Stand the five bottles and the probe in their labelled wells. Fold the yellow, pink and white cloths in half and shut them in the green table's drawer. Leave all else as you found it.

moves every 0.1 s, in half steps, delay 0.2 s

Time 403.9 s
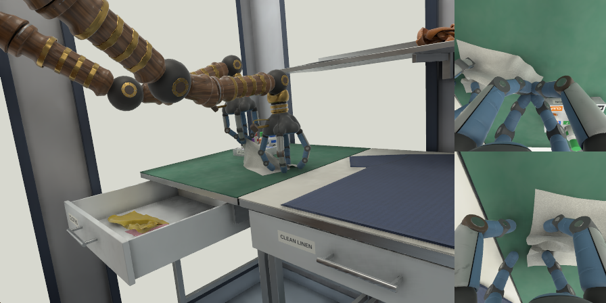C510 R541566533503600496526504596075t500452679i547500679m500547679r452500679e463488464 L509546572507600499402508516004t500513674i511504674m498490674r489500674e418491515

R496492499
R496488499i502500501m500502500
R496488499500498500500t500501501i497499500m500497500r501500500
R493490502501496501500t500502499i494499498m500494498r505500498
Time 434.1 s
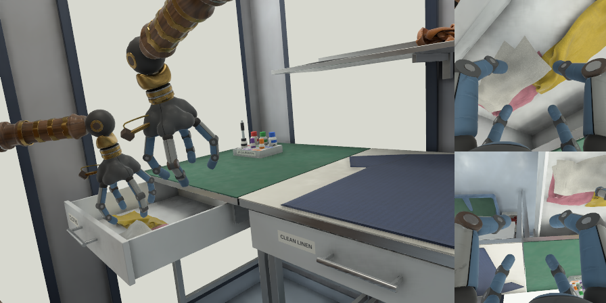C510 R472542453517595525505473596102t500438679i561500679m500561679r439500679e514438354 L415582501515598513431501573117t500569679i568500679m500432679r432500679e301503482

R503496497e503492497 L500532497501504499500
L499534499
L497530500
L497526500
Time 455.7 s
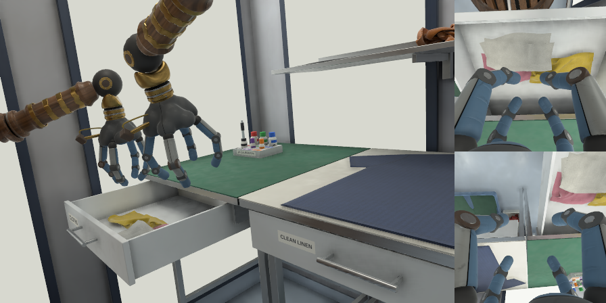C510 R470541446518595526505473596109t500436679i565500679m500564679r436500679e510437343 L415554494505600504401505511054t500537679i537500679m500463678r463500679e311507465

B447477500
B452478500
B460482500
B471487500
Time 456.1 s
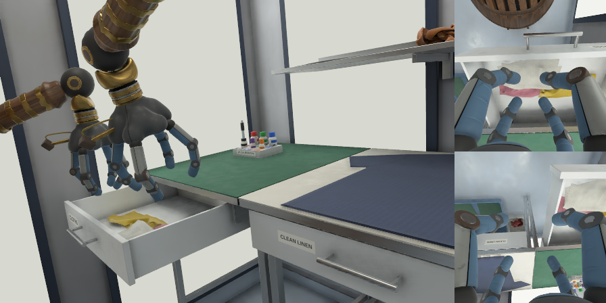C510 R459540421518594527505472596109t500436679i565500679m500564679r436500679e499437321 L404553470505600505401505511054t500537679i537500679m500463678r463500679e301507442

B484494500
hold
hold
hold
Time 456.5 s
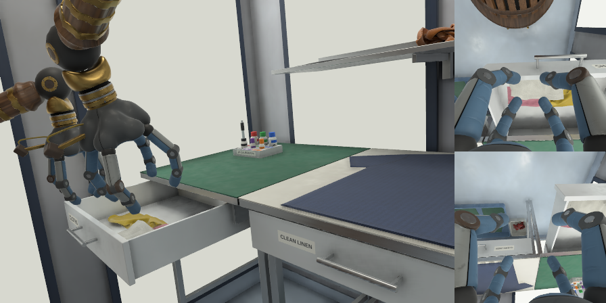C510 R454541411518594527505471596109t500436679i565500679m500564679r436500679e495437313 L399553459505600505401505511054t500537679i537500679m500463678r463500679e296507434

hold
hold
hold
hold
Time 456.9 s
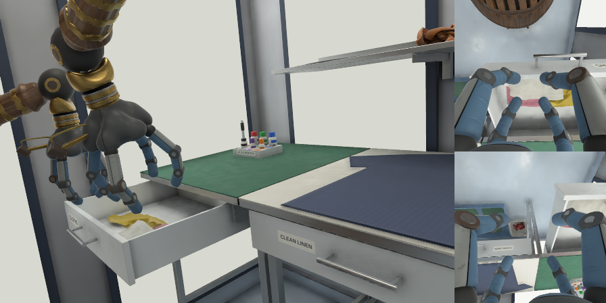C510 R454541412518595527505472596109t500436679i565500679m500564679r436500679e495437313 L400554461505600504401505511054t500537679i537500679m500463678r463500679e297507434

hold
hold
hold
L490504502503500497500t500499500
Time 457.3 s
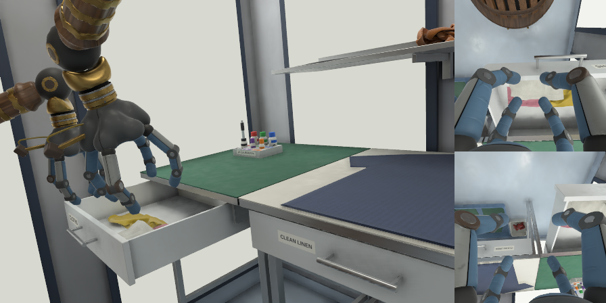C510 R454541412518595527505472596109t500436679i565500679m500564679r436500679e495437313 L399554460505600505401505511054t500537679i537500679m500463678r463500679e297507434

L482508502507500493500t500498500i498500500m500501500r502500500
L470516505509498487500t500497499i495500498m500504499r505500498
L461522507513498483500t500498500i498500500m500501500r502500500
L451530512519498477500t500498499i497500499m500502499r503500499
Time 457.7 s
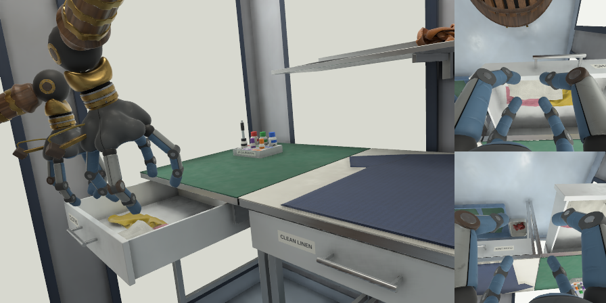C510 R454541412518595527505472596109t500436679i565500679m500564679r436500679e495437313 L398555461509599508401508511053t500536679i536500679m500464678r464500679e289505433

L444534513522498474500t500493498i491500497m500509497r509500497
L442536512522498474500t500497501i498500501m500503501r502500501
L447538513520498472500t500497499i495500498m500504499r505500498
L454542512520498472500t500501501i502500502m500497502r498500502
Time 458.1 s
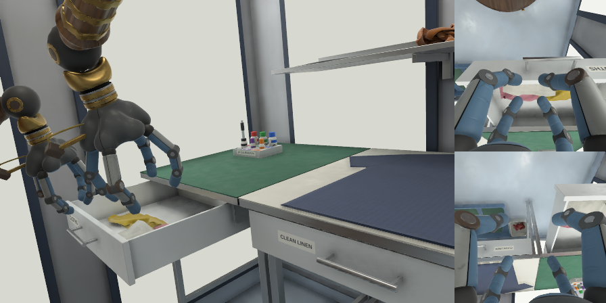C510 R454541412518595527505472596109t500436679i565500679m500564679r436500679e495437313 L388562464524595521403522511041t500531677i530500677m500470677r471500677e265496430

L459546511522498474500t500500501i500500501m500500501r499500501
L466550510522498477500t500495499i494500498m500507498r506500498
L471550508519500477500t500499500i499500500m500501500r501500500
L476546505516502480500
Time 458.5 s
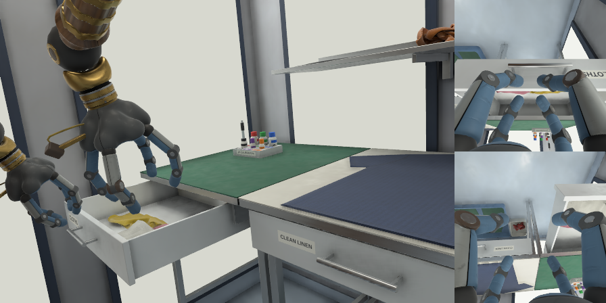C510 R454541412518595527505472596109t500436679i565500679m500564679r436500679e495437313 L379571468541584536409538514042t500530679i530500678m500469678r470500678e250486424

L479540505513500483500t500496498i494500498m500505498r505500498
L486530503511500488500t500499501i500500501m500500501r500500501
L489520500507500493500t500499500i498500500m500502500r502500500
L494508500504500496500t500492497i488500495m500512495r512500495
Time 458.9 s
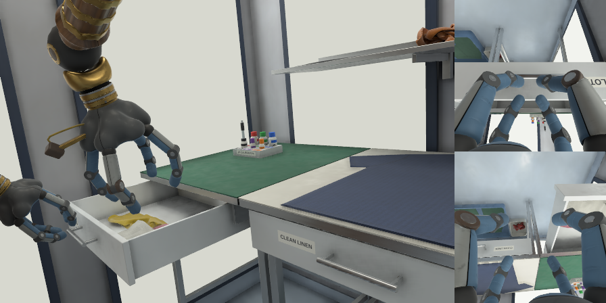C510 R454541412518595527505472596109t500436679i565500679m500564679r436500679e495437313 L375580469552573544415548519033t500526677i525500677m500474677r474500677e248482415

L497502500t500499500i500501500m499500500r500500501
Lt500495498i493500497m500507497r507500497
Lt500504503i507500504m500494504r494500504
Lt500499500i499500500m500501500r502500499
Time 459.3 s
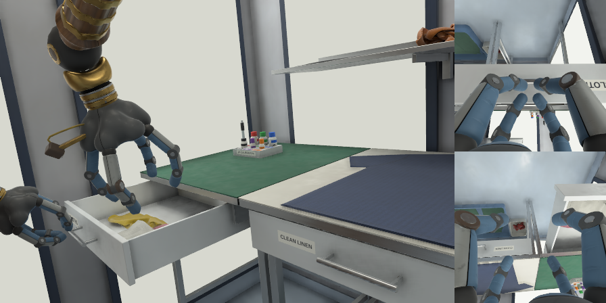C510 R454541412518595527505472596109t500436679i565500679m500564679r436500679e495437313 L374582469554571546416550521025t500523677i521500676m500478676r479500676e249482412

L500502503t500504502i506500503m500495503r494500503
L502504504
L506508505r496500502
L509512508
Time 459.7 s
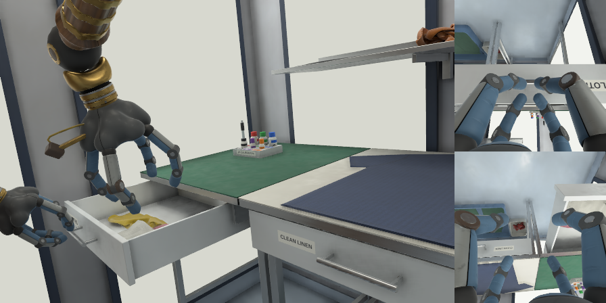C510 R454541412518595527505472596109t500436679i565500679m500564679r436500679e495437313 L375582470554571546416550521031t500526678i525500678m500475678r475500678e249483413

L509516511
L510520512
L515520514e516516521
L513518512e516516521
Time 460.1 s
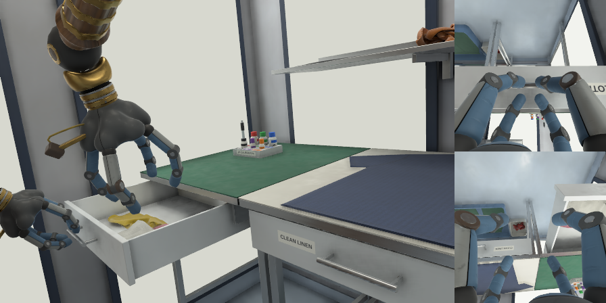C510 R454541412518595527505472596109t500436679i565500679m500564679r436500679e495437313 L378586472554571546416550521033t500526679i526500679m500474679r474500679e252485414

L512516511e515514514
L509514508e514512508
L506510505e510508507
L503506506e507506504
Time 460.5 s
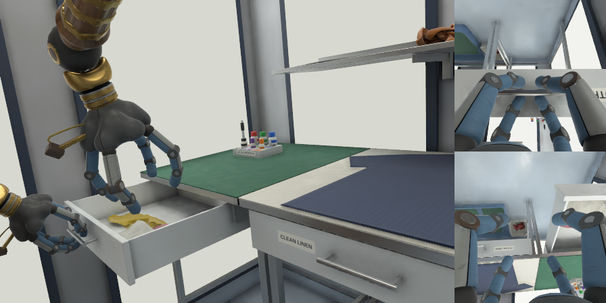C510 R454541412518595527505472596109t500436679i565500679m500564679r436500679e495437313 L380590475553571546416550521033t500526679i526500679m500474679r474500679e256488417

hold
hold
hold
Lt500495500i495500500m500505500r505500500
hold
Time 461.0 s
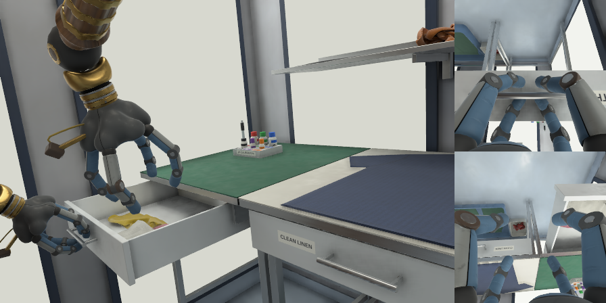C510 R454541412518595527505472596109t500436679i565500679m500564679r436500679e495437313 L381590475553571546416550521033t500526679i526500679m500474679r474500679e257489417

Lt500495500i495500500m500505500r505500500
Lt500495500i495500500m500505500r506500500
Lt500495500i495500500m500505500r505500500
Lt500495500i495500500m500505500r506500500
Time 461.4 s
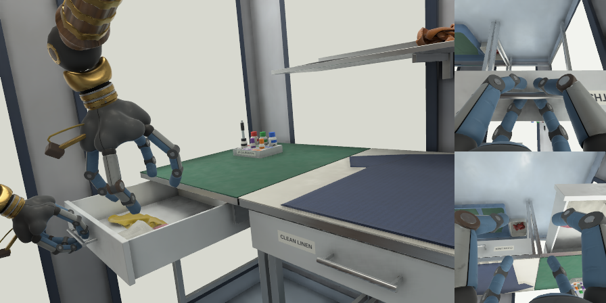C510 R454541412518595527505472596109t500436679i565500679m500564679r436500679e495437313 L381590475553571546416550521021t500520679i521500679m500480679r480500679e257489417

Lt500495500i494500500m500506500r506500500
Lt500495500i494500500m500506500r506500500
Lt500499500i494500500m500506500r507500500
Li494500499m500506499r507500499
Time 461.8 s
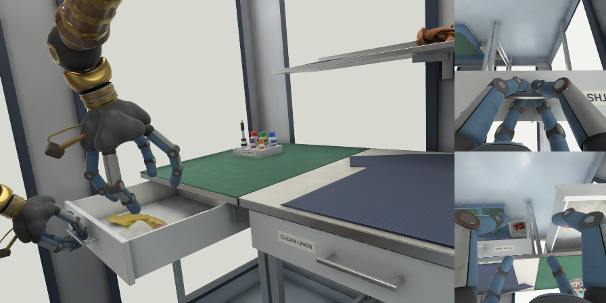C510 R454541412518595527505472596109t500436679i565500679m500564679r436500679e495437313 L381590475553571546416550521009t500514679i514500679m500486680r487500680e257489417

Lt500501499i493500499m500507499
Lt500494497i492500495m500508495r509500494
Lt500487494i484499489m500517489r518499489
Lt500482490i476499483m500524483r525499483
L499498499t500483490m500524483r525499483
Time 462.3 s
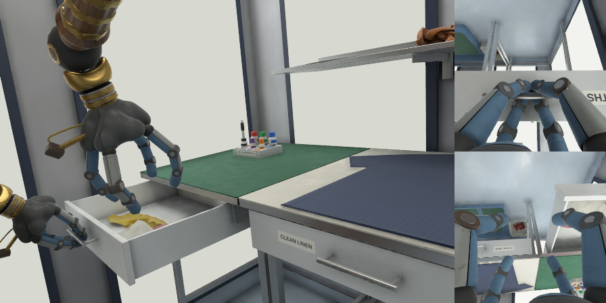C510 R454541412518595527505472596109t500436679i565500679m500564679r436500679e495437313 L381590475553571546416550521005t500514679i510501680m500489680r490501680e257489417

Lt500496498i493499497m500508496r508499496
Lt500490495i485499491m499516491r517499490
Lt500484490i476499484m500525484r525499483
Lm500525483
Lt500483489i475499483m500527482r527499481
Lt500481488i472499480m500529479r530499479
Lt500484490i476499484m500525483r525499483
L500496500t500482489i474499482m499527481r528499481
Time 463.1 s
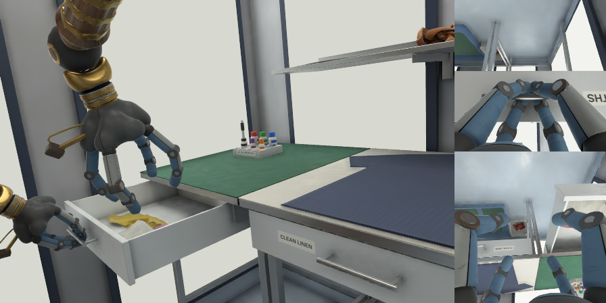C510 R454541412518595527505472596109t500436679i565500679m500564679r436500679e495437313 L381591475553571546416550521002t500512678i509501678m501491679r491501679e257489417

L504496504t500480487i471499479m499530478r531499478
L509496508t500481488i472499480m499529480r529499479
L515496514t500480487i471499479m499530478r531499478
L522496518t500478485i468499476m499533475r534499475
L526494522
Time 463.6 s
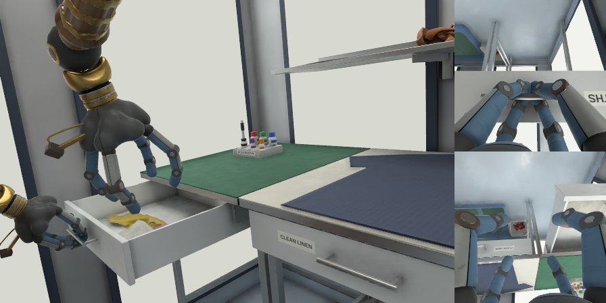C510 R454541412518595527505472596109t500436679i565500679m500564679r436500679e495437313 L382591477553571546416550521002t500512679i509501678m500491679r492501679e258490419

L532490527
L541488535
L545490539m499532476
L545488539
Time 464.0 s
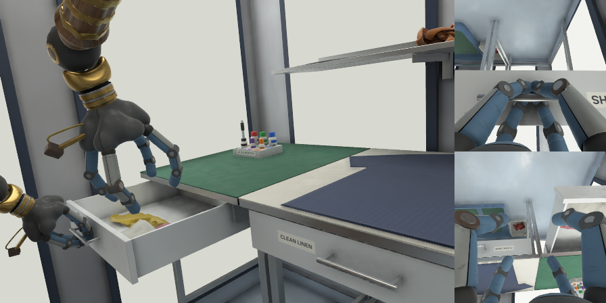C510 R454541412518595527505472596109t500436679i565500679m500564679r436500679e495437313 L387592480553571546416550520002t500513679i509502678m501492678r492502679e261493421

L545488539
L545488539
L545488539
L544488538
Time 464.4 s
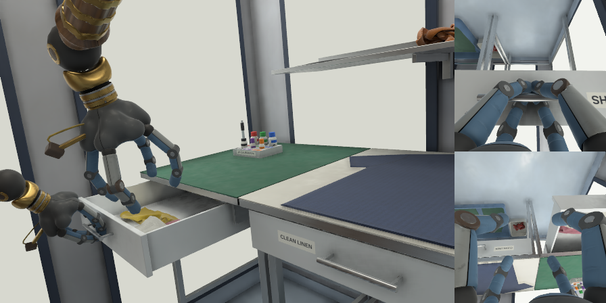C510 R454541412518595527505472596109t500436679i565500679m500564679r436500679e495437313 L394592487553571546416550520002t500513679i509503678m501492678r492502679e267497426

L545488539
L547488538
L547488538
L545488537
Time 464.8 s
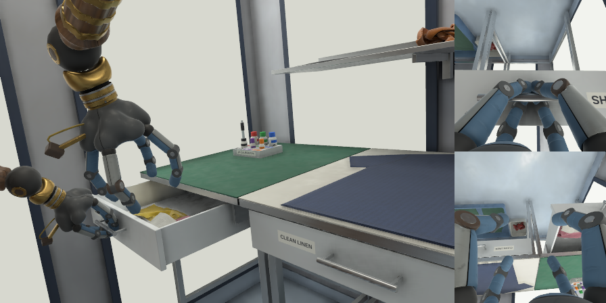C510 R454541412518595527505472596109t500436679i565500679m500564679r436500679e495437313 L402592493553571546416550520002t500513679i509503678m501492678r492502679e274500430

L545488539
L547488538
L545488537
L545488537
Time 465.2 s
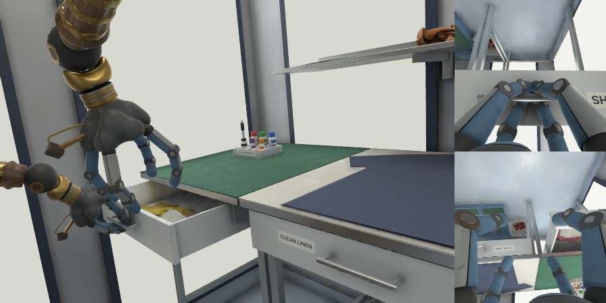C510 R454541412518595527505472596109t500436679i565500679m500564679r436500679e495437313 L409592499553571546416550520002t500513679i509503678m501492678r492502679e281503434

L545488537
L547488538
L547488538
L545488537
